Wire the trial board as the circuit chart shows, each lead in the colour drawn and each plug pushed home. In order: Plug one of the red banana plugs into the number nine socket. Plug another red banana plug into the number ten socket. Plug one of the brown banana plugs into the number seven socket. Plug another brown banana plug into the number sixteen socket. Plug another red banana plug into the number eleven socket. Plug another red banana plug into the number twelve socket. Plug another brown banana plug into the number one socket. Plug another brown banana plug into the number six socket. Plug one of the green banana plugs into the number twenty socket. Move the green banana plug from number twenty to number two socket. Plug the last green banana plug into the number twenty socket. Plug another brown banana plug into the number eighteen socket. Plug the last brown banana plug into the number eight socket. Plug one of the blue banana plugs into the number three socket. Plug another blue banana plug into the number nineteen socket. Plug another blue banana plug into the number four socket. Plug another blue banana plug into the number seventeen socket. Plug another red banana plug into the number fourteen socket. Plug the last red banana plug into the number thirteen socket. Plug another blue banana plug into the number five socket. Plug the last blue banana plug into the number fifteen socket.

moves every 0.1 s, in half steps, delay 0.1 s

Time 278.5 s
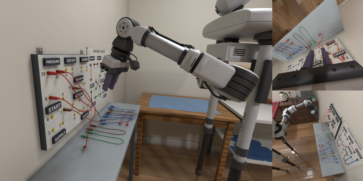C514 R472539395469593520445499416025e569518356

R530616509503556501500e518586498
R528618510503556501500e518578503
R523616507504556501500e513576508
R495608510504550501500e484560516
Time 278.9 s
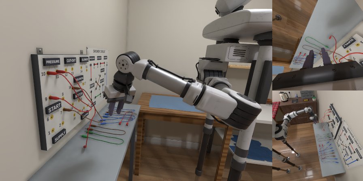C514 R478565397479592533415500447025e574537355

R463598514503542501500e451542523
R425574516501526502500e423522529
R398548517501510502500e405506537
R385530516e397492544
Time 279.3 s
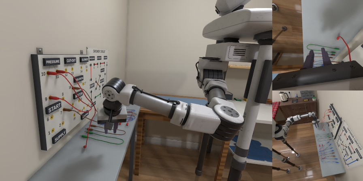C514 R471586400490591541403500475025e565547360

R387524516e399486550
R408516513
R432510510
R461504504
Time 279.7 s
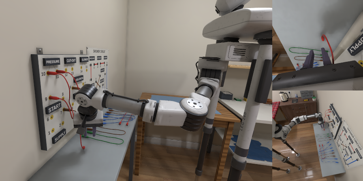C514 R449592404491591541403501477025e544546370

R485500501
hold
hold
hold
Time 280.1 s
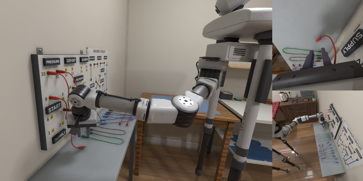C514 R444593404490591541403500476025e540545373

hold
R512492498496518506500
R525484494494538513500
R535476491493552517500e521488480
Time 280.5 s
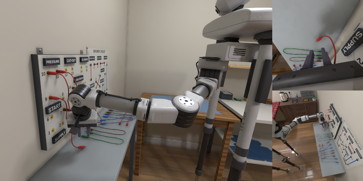C514 R445593404490591540402498481025e541545373

R539474491494560519500e525486479
R539474491494562521500e525494481
R528480495497560522500e519500487
R489502499500552519500e484498509
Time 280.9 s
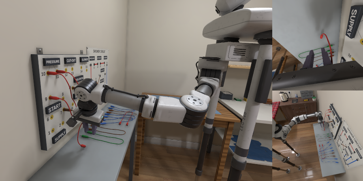C514 R453587402494592539404483524025e546543368

R447524507502542514500
R438534510501524508500
R448530509
R470514506
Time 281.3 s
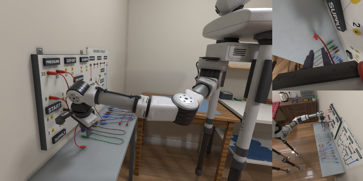C514 R446591403496591541418474551025e538543374

R488504502
hold
R498500501
hold
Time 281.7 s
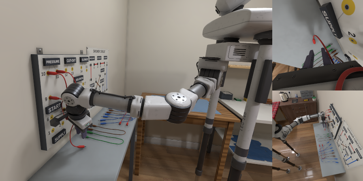C514 R442593404496591541419473551025e535543377

hold
hold
hold
hold
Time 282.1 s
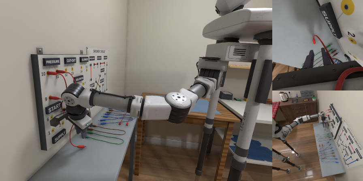C514 R442593404496591541418473551025e535543377

hold
hold
hold
hold
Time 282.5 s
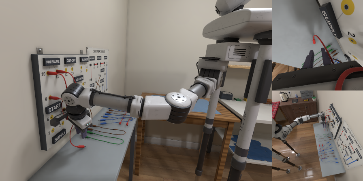C514 R442593404496591541418473551025e535543377

hold
R499524503494500502500
R497548505489500506500
R496556506489498506500e510520499
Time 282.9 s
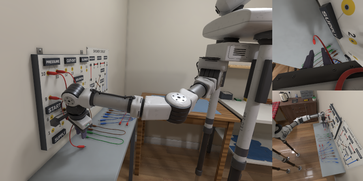C514 R442594404495592539419474552025e535544377

R497554503491498505500e508518499
R498544501493500504500e506516500
R500534500
R500518500
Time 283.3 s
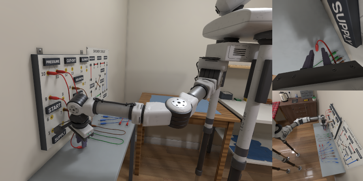C514 R441606405491594533419474553025e537548377

hold
hold
R500500500500500500474
hold
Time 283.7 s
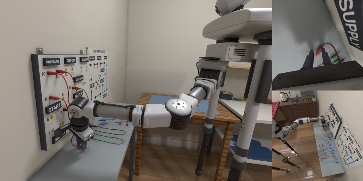C514 R441608405491594532420474553025e537550377

hold
hold
hold
hold
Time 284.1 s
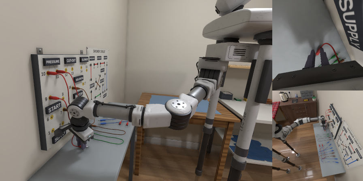C514 R441608405491594532420474553010e537550377

hold
hold
R500500500500500500526
hold
hold
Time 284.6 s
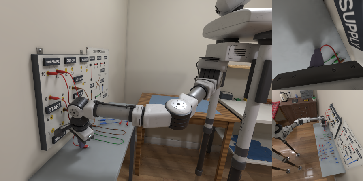C514 R441608405491594532420474553000e537550377

hold
hold
hold
hold
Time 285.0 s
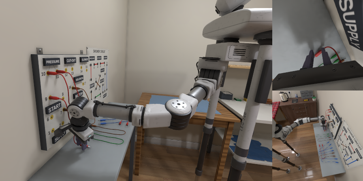C514 R441608405491594532420474553026e537550377

hold
R500476500
R500452500
R502448499
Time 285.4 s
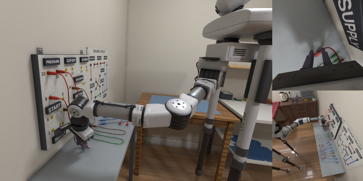C514 R441606405491594532420474553026e537549377

R500458500
R500476500
R501490502
R500496500
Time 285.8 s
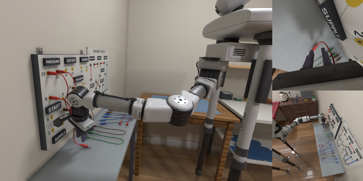C514 R441597405491594532420474553026e537545376

hold
hold
hold
hold
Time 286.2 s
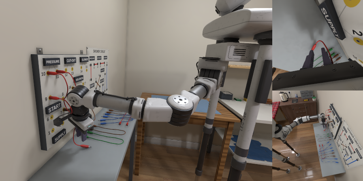C514 R441597405491594532420474553026e537545376

hold
R503498501495510504500
R507494502490524508500e504486492
R509492503487534511500
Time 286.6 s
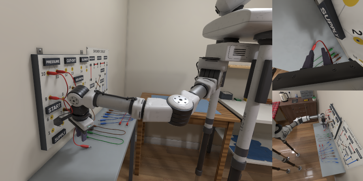C514 R441597405490594531421473556026e537545375

R512492504484540516500
R511492507485542518500
R510492505487540517500
R508494506490532514500
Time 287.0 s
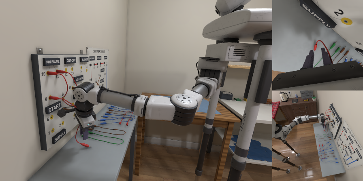C514 R443595406488596524444473578026e539543373

R505496503495522510500
R503498501497512505500e508492493
hold
R500500500500502500500
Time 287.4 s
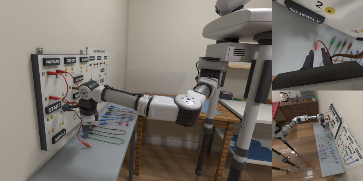C514 R445594406484596522461473588026e542543371

hold
hold
hold
R503512501483498506500
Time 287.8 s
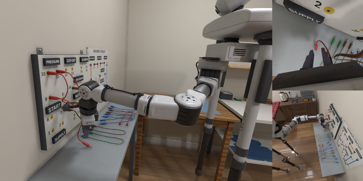C514 R445594406484596522462473588026e542542371

R503524501463496510500
R503530503454498513500
R503530503450500514500
R503530503450502514500
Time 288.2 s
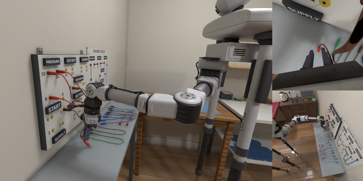C514 R445598407478597500461491592026e542540371

R503530503454502513500
R504544505467504509500
R499544504479504507474
R500524500
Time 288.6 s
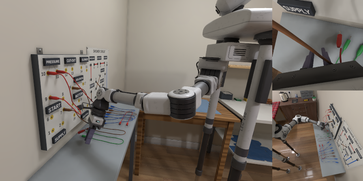C514 R446605408470591471463516591026e538539373

hold
hold
hold
hold
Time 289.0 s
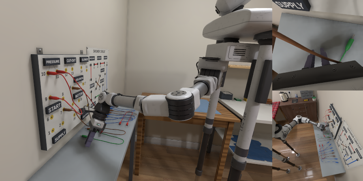C514 R446608408468589468463520591012e537540374

hold
hold
R500500500500500500526
hold
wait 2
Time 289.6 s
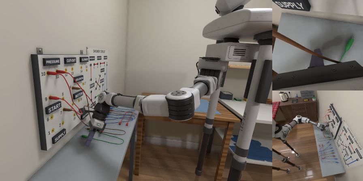C514 R446608408468589468463519591000e537540374

hold
hold
hold
hold
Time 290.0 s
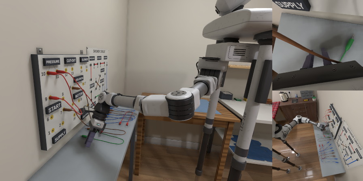C514 R446608408468589468463519591026e537540374

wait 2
R500476500e497482499
R500452500e502470493
R500448500e499472496
R502460499e503480495
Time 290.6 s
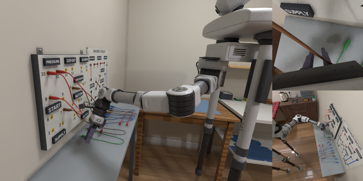C514 R446601408468589468463519591026e537537373

R500476500
R500490500
R500496500
hold
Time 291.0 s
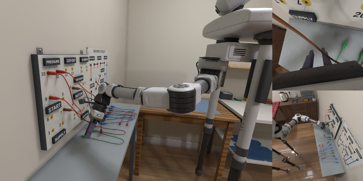C514 R446597408468589468463519591026e537534373

hold
hold
R518500492500482500500
R539500485500462500500
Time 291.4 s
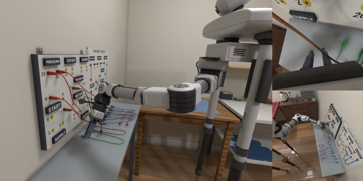C514 R446597408469589467462519590026e537534373

R555502482500446500500
R566504483500436500500
R570506490500434500500
R568510497500434500500e497504503
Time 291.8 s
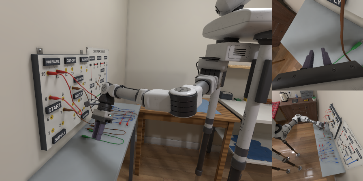C514 R459597404484589458428519567026e539536372

R564516509500434500500e487474506
R557518515500436500500e480460511
R545516515500446500500e482462510
R531512511500460500500e488478508
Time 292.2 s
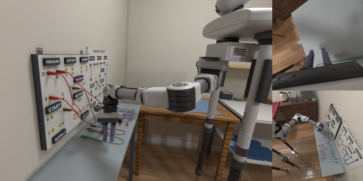C514 R472601406505589455405519526026e537533373

R517506507499480498500e495490504
R505504503501494497500e495492504
R500502500e500500500
R500498500500500500500e500500500
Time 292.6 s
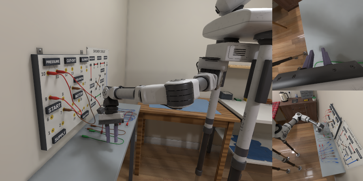C514 R475602407512589456403520513026e535529374

hold
hold
R502502499499500498500
R515510493496502487500e487478511
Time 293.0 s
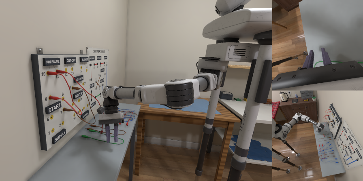C514 R475602407512589456403520513026e535529374

R531516486491502473500e475460521
R544512473493496473500
R553506462498490482500
R553498451503484497500e534440474
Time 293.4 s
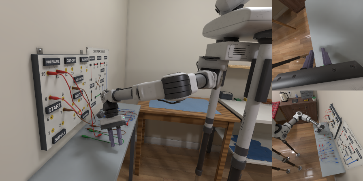C514 R483604403527584453407536511026e533524376

R546488447506482513500
R533480451508480525500
R519482460507484527500
R506488475504490518500
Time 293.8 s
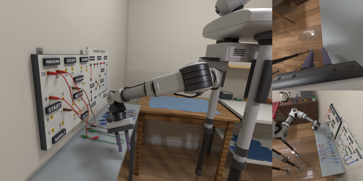C514 R492602392523589460403525499026e544515368

hold
hold
hold
hold
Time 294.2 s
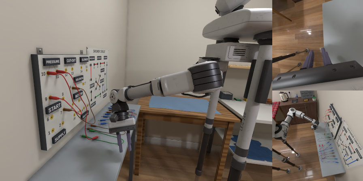C514 R492601390520590462402520497026e550514364

hold
hold
R522474497
R542446499503500501500
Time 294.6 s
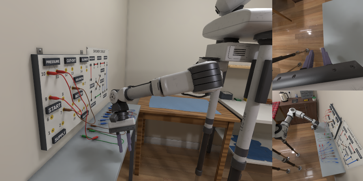C514 R492600390520590462402520497026e550514365

R537434522520502508500e565464474
R512442551539506517500e569486473
R476468573555508520500e553526474
R445492588564512521500e525566481
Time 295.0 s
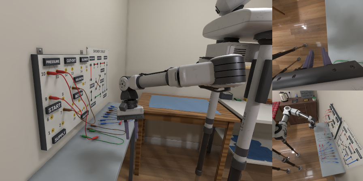C514 R497587397510597480401511503026e563508360

R428502595568516520500e506592487
R422504595567518518500e487596498
R408508585557518515500
R393514573546514512500
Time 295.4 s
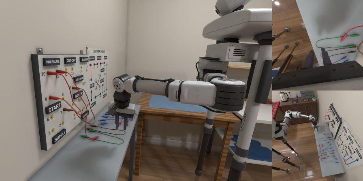C514 R482587417497596527401493516026e564524357

R385522553528508508500e414556547
R387528533512504504500e407528556
R406524520e422514551
R432522512e442510540
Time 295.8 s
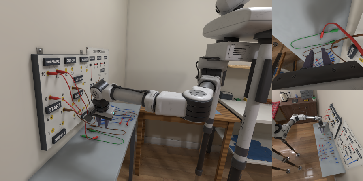C514 R458592427496590544403486520026e547537366

R461512504e468504523
R485506501e488500508
R496502499500500500500e500496500
R500500500e500498500
